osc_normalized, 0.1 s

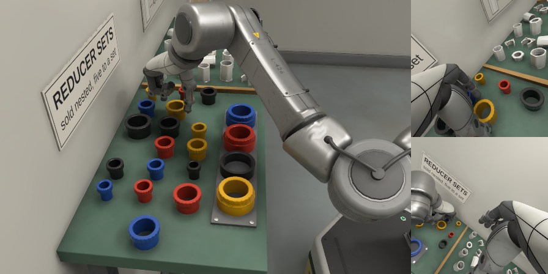R 558 -45 314, 0 0 -100, 100 0 0, 104, tips 9 -10 133, 25 112 135, 7 113 135, -11 113 131. L 711 55 42, -8 -11 -99, -81 58 0, 33, tips 13 -16 134, 16 -85 136, 7 -47 80, -11 -43 72. Camera 631 741 469, 2 -79 -61, -100 -2 0

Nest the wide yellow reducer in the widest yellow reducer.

[0.000, 0.000, 0.000, 0.000, 0.000, 0.000, -1.00, 0.000, 0.000, 0.000, 0.000, 0.000, 0.000, 0.000, 0.000, 0.000, 0.000, 0.000, 0.000, 0.000, 0.000, -0.015, 0.000, 0.000, 0.000, 0.53, 0.000, 0.000, 0.000, 0.000, 0.000, 0.000, 0.000, 0.000, 0.000, 0.000, 0.000, 0.000]
